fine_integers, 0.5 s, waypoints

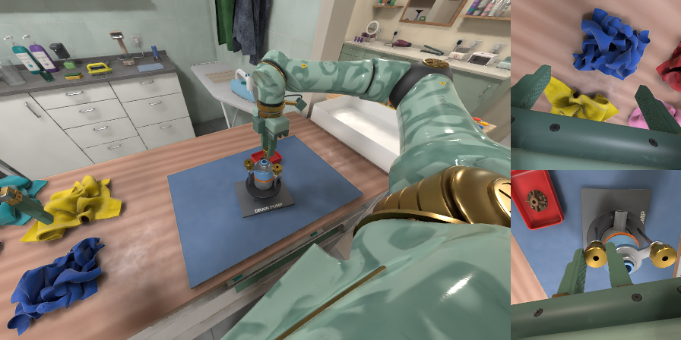R 426 -345 181, 0 0 -100, -99 17 0, 26. L 525 222 206, 0 0 -100, 0 100 0, 110. Base. Head -40 46. Camera 132 -52 514, 54 -44 -72, -64 -77 0
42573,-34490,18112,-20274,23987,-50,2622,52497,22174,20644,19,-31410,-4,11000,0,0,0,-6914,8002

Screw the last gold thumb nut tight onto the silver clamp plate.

42591,-34495,18152,-7709,30463,-53,4122,52515,22205,20626,17,-31416,2,11000,0,5,2,-6914,8002
